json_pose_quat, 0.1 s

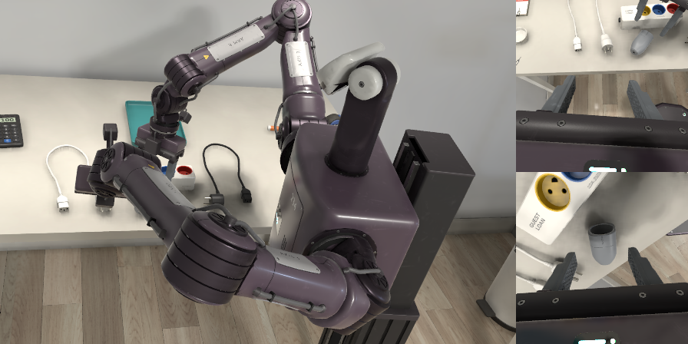R 386 -343 90, 9 15 -99, -86 51 0, 69. L 482 -123 207, 12 -68 -72, -99 -8 -9, 69. Camera 395 827 957, -18 -80 -57, -98 9 19
{"right": {"position": [0.386, -0.343, 0.090], "rotation": [0.075, -0.495, 0.865, 0.042], "gripper": 0.069}, "left": {"position": [0.482, -0.123, 0.207], "rotation": [0.221, 0.671, -0.642, 0.298], "gripper": 0.069}}

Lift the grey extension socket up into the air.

{"right": {"position": [0.386, -0.343, 0.089], "rotation": [0.077, -0.495, 0.865, 0.043]}, "left": {"position": [0.476, -0.138, 0.195], "rotation": [0.205, 0.538, -0.716, 0.395]}}
